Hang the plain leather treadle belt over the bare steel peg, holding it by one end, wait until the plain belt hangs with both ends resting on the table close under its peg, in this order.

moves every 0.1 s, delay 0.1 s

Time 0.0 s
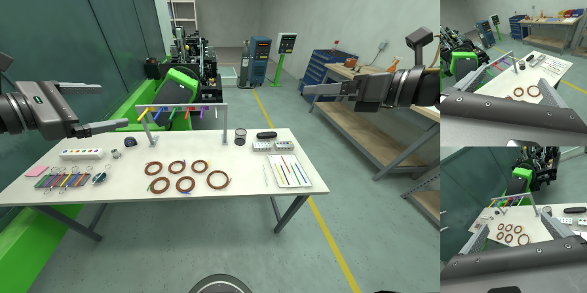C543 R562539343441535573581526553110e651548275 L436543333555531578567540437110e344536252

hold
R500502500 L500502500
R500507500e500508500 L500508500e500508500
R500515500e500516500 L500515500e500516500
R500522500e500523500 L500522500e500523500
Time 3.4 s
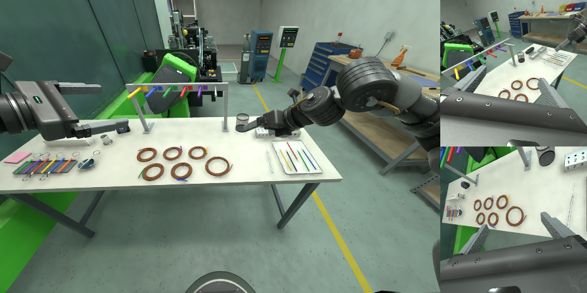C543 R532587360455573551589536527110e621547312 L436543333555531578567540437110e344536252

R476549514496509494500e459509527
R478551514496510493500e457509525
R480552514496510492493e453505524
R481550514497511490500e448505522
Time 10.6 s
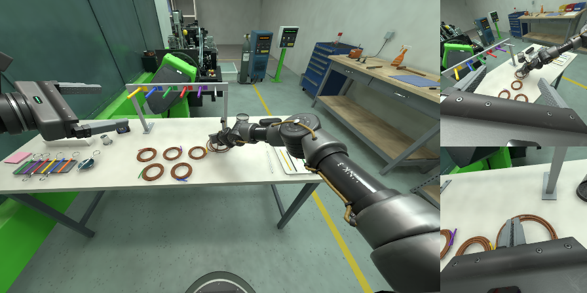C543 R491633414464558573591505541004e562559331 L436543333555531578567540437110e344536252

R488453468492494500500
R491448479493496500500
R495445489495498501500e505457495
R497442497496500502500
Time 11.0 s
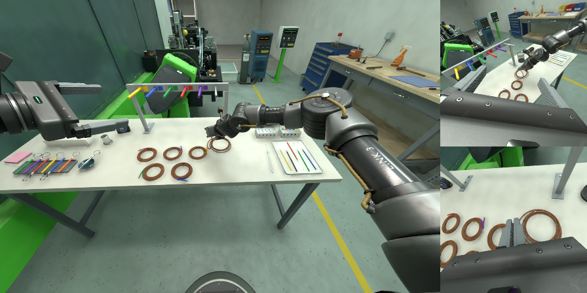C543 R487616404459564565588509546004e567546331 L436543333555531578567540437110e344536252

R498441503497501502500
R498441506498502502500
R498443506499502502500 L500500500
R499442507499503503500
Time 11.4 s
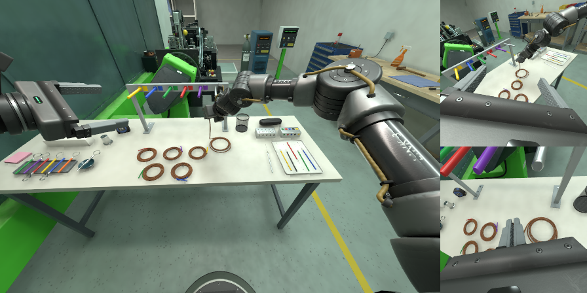C543 R486592404458566562588513545004e567531328 L436543333555531578567540437110e344536252

R499442509500503503500
R500445517502505503500
R501450527505507504500
R502456536507509506500
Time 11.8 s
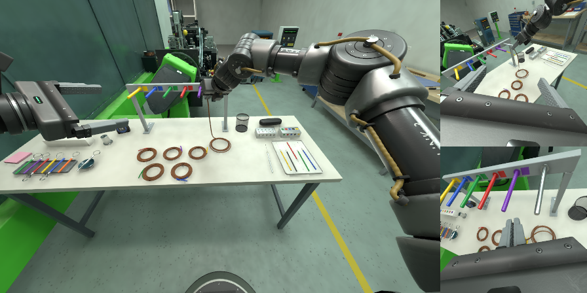C543 R486569408458564565590517541004e563521325 L436543333555531578567540437110e344536252

R503463540509510506500
R503473534508508505500
R502483524506506503500
R501491512
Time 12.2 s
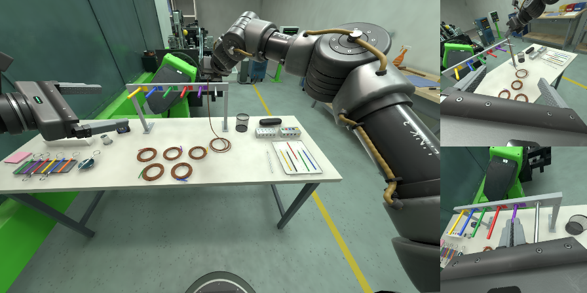C543 R487554423462554575593520532004e554520324 L436543333555531578567540437110e344536252

hold
hold
hold
R501500500
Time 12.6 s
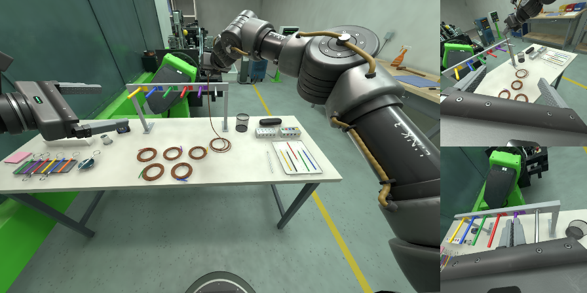C543 R487551426464552578593520530004e552520324 L436543333555531578567540437110e344536252

hold
hold
hold
R511499500500501500500
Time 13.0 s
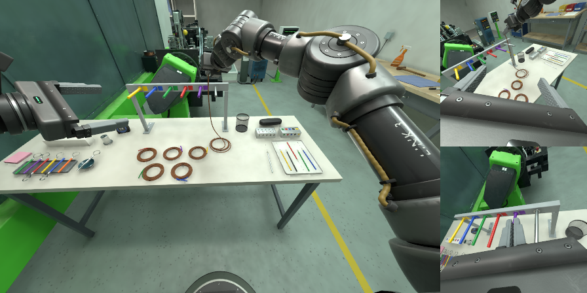C543 R487551426464552578593520530004e552520324 L436543333555531578567540437110e344536252

R523499501500502499500
R540497502500503498500e530490499
R551497502500504497500e536488497
R558497501499505497500
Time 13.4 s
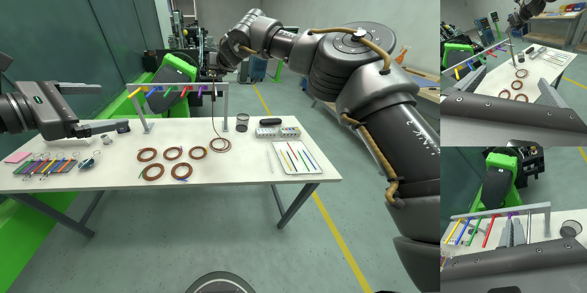C543 R499551426467552579595518527004e563517323 L436543333555531578567540437110e344536252

R559499501499505497500
R559501501499505497500
R559502501498505498500
R559504500498506499500
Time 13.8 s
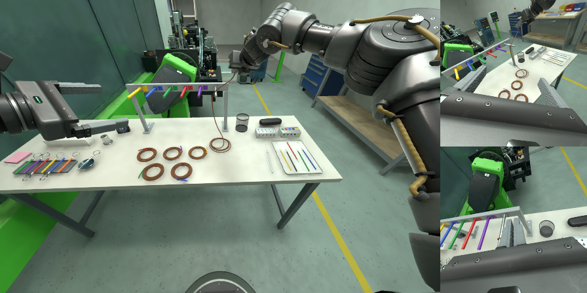C543 R519550427474554580597515521004e575515322 L436543333555531578567540437110e344536252

R559506500498506499500
R559507499498506498500
R559507499498506499500
R560507499498506499500e531500490
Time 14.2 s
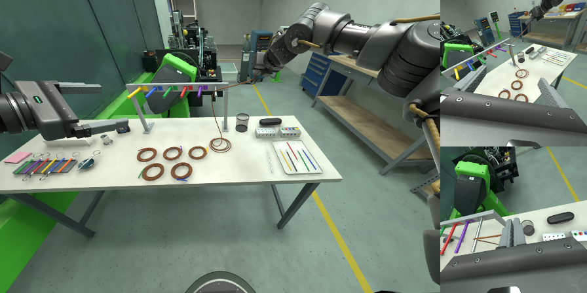C543 R547553426483557580598513512004e594516318 L436543333555531578567540437110e344536252

R559508499498506499500e528501489
R559507499498506499500e526502490
R559507499497506499500
R560506499498506499500
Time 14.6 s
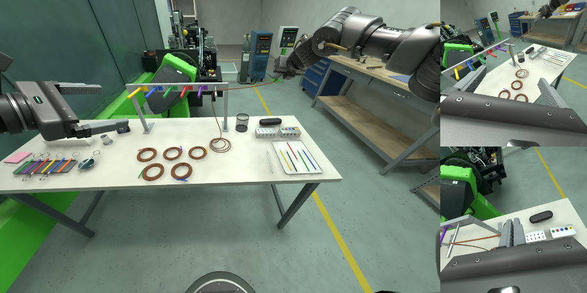C543 R571556426490559580599512503004e605517314 L436543333555531578567540437110e344536252

R558508498498506499500
R559508498498506499500
R559507499498506499500
R559507499498506499500
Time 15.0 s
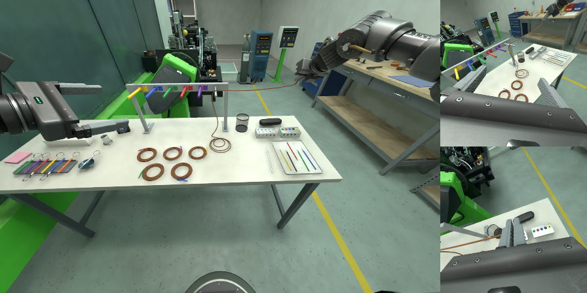C543 R595559425497562579599511494004e613520310 L436543333555531578567540437110e344536252

R558507499498506499500
R559507498498506499500
R555508498498505499500
R534511496497501498500
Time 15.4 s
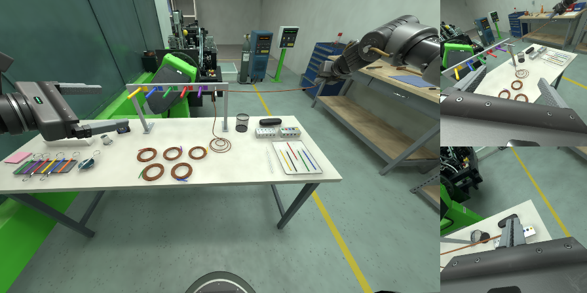C543 R616562425504564577599510487004e616522309 L436543333555531578567540437110e344536252

R508515493497497497500
R477518490496491497500
R456521488495487497500e504498496
R446523487494485497500e499497499
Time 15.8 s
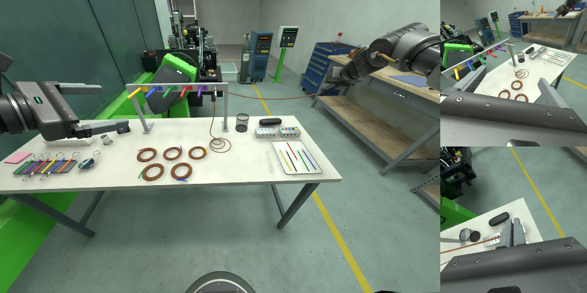C543 R621568422503567574599506490004e618524308 L436543333555531578567540437110e344536252

R445524486494485497500e497498502
R445524486494484497500
R446524487494484497500
R447525486494485497500
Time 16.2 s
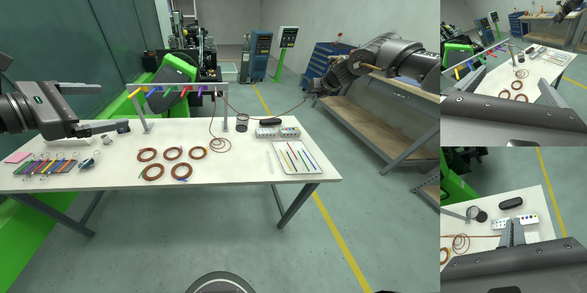C543 R597578416490574567599501514004e617524309 L436543333555531578567540437110e344536252

R447526485494485497500
R449529484495484497500
R451531483496484498500
R455533482496485498500
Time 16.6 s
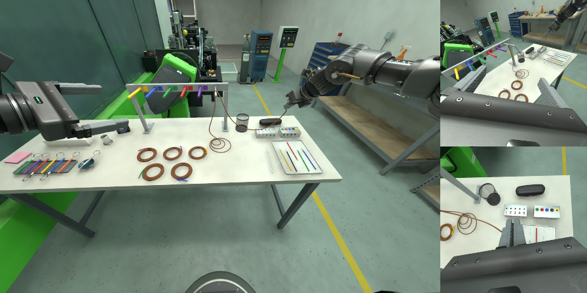C543 R576590410480579558594498535004e613526313 L436543333555531578567540437110e344536252

R456536481496485498500e488509510
R458537481497485497500
R460540479497485497500
R462540479498485497500
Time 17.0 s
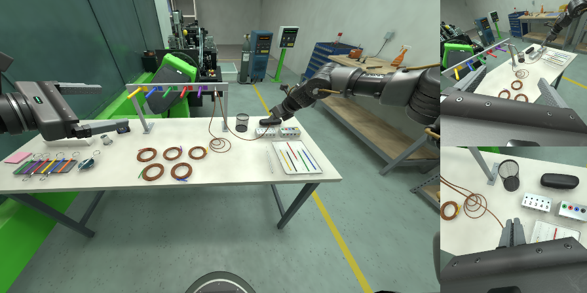C543 R560602403472582549585498552004e609529316 L436543333555531578567540437110e344536252

R464541479498486498500
R464542481498486498500
R465543486499487499500
R469543502500489501500
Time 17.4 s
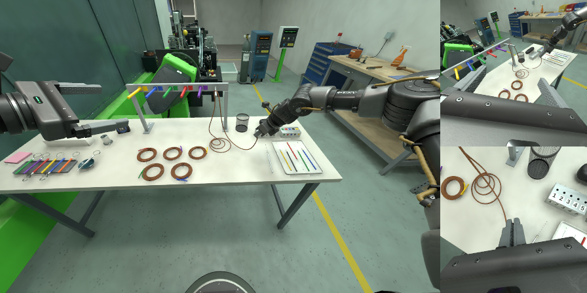C543 R544619395466585541573497568004e603537321 L436543333555531578567540437110e344536252

R475543517500492503500
R480537529501495505500
R483530533503499506500
R483521534504503506500
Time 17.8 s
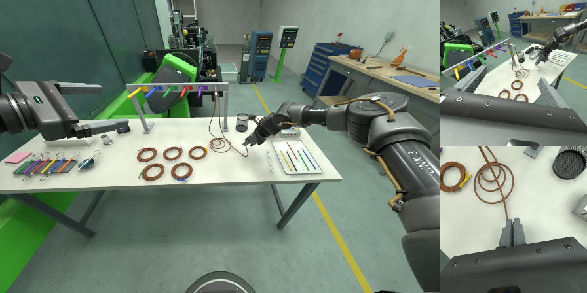C543 R532638402457583536564499577004e590555328 L436543333555531578567540437110e344536252

R481515532505505506500
R480509527505505506500
R481507523505503505500
R480505519505501505500
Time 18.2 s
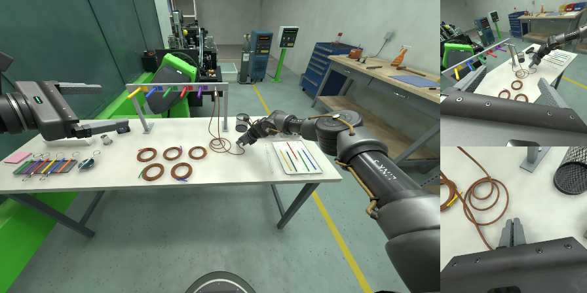C543 R524644414453577543567500574004e578566329 L436543333555531578567540437110e344536252

R480504515505500505500
R481504512504499505500
R485503510504499504500
R490502506
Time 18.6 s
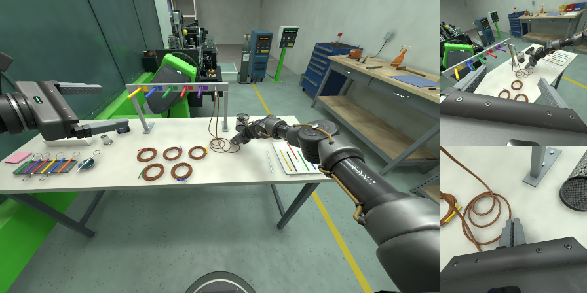C543 R517646420447571547567500574004e569573329 L436543333555531578567540437110e344536252

R496501503
R500501501500500500500
hold
hold
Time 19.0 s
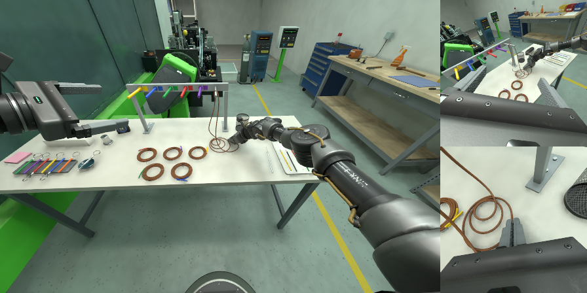C543 R515646421446569548567500575004e568574329 L436543333555531578567540437110e344536252

hold
hold
R500501500
hold
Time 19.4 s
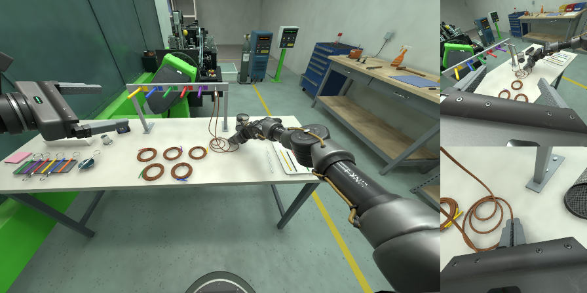C543 R515646421446569548566500575004e568574329 L436543333555531578567540437110e344536252

hold
hold
R500501500500500500521
hold
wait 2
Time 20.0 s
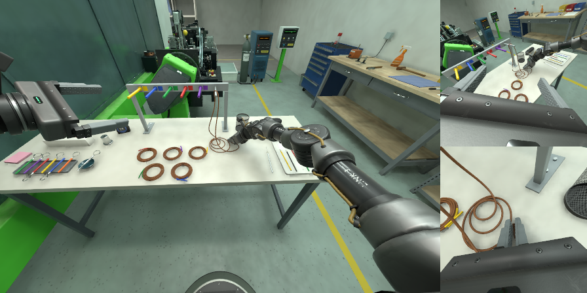C543 R515646421446569548567500575015e568574329 L436543333555531578567540437110e344536252

hold
hold
R503498498
R507490494499502500500
R514479487499504500500
